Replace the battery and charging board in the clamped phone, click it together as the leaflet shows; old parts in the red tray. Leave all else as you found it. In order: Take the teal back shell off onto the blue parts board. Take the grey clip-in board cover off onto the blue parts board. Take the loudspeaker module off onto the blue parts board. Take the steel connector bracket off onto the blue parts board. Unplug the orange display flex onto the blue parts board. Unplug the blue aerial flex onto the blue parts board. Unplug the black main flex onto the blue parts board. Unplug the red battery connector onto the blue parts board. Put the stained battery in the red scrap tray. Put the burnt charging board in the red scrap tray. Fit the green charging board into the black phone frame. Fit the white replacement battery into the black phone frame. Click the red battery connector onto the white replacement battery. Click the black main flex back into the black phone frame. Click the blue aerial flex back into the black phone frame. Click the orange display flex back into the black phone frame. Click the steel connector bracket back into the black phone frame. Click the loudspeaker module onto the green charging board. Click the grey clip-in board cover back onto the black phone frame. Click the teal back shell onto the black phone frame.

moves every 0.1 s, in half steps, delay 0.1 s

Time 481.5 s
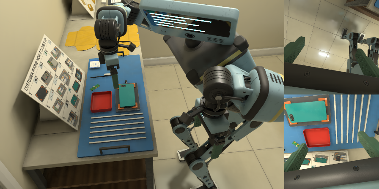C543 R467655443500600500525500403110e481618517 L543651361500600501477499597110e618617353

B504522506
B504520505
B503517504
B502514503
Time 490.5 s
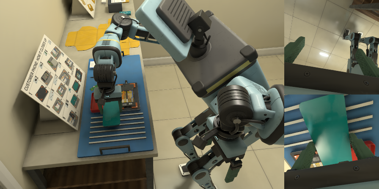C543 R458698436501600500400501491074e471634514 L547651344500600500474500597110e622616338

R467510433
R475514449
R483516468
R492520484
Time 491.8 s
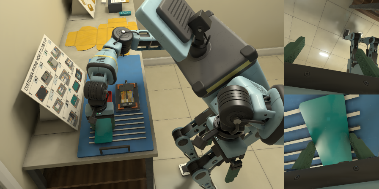C543 R452706422500600500400500491074e472642496 L547651344500600500474499597110e622617338

R500502500
hold
R500496500
R500490500
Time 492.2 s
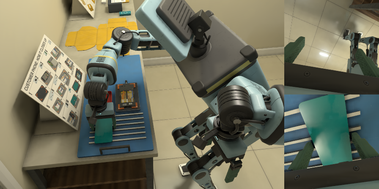C543 R452706422500600500400500491084e472642496 L547651344500600500474499597110e622617338

R500482500
R500476500
R504476511500500500496
R510478530
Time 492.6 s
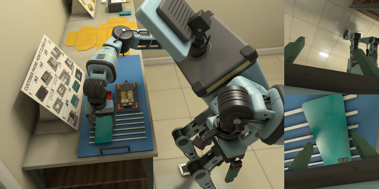C543 R452702422500600500400500491084e472640496 L547651344500600500474499597110e622617338

R517482551
R524486572
R531492587e495476592
R533494592e500476597
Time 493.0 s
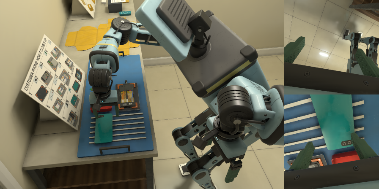C543 R456698435499600500400499491080e471636508 L547651344500600501474499597110e622617338

R533496592
R533496592
R533498592
R533500592
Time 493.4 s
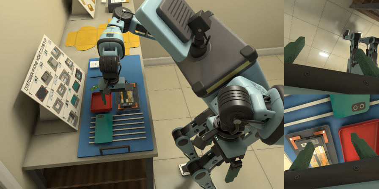C543 R463697455499600499400499491080e471632529 L547651344500600501474499597110e622617338

R532502591
R531502589e528502590
R529502581e531500580
R523502568
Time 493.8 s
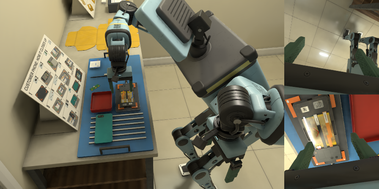C543 R470698474499600499400499491080e476633549 L547651344500600501474499597110e622617338

R517502551
R512502536
R507504521
R503502508499500498500
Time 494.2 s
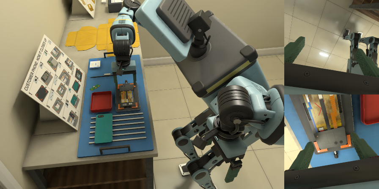C543 R473698484499600500400499491080e481634560 L547651344500600501474499597110e622617338

hold
hold
hold
R500512500
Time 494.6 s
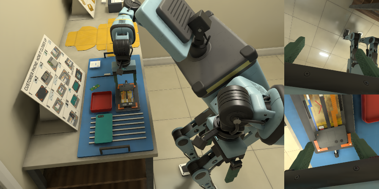C543 R473698485500600499400500491080e482635562 L547651344500600500474499597110e622617338

R500522500
R500520500
R500516500
R500512500
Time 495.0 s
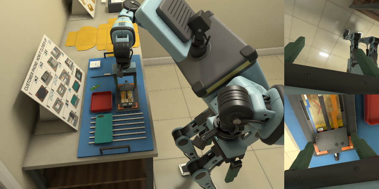C543 R473702485500600499400500491080e481637561 L547651344500600500474499597110e622617338

R500508500
hold
hold
R500500500501500502475
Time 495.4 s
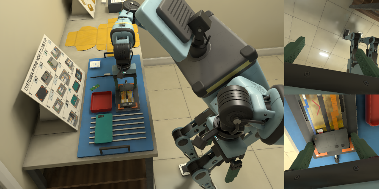C543 R473703485500600499400500491080e481637561 L547651344500600500474499597110e622617338

hold
hold
hold
hold
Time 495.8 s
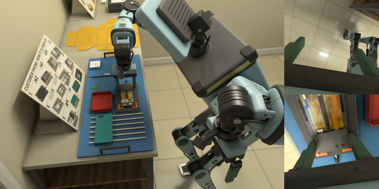C543 R473703485500600500400500491069e481637561 L547651344500600500474499597110e622617338

R500498500
R500496500
R500494500
R500490500
R500490500
R500486500
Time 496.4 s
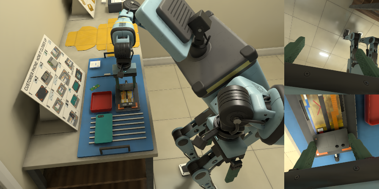C543 R473702485499600500400499491069e481637561 L548651344500600500474499597110e622617338

R500482500
R500482500
R500490500
R500496500
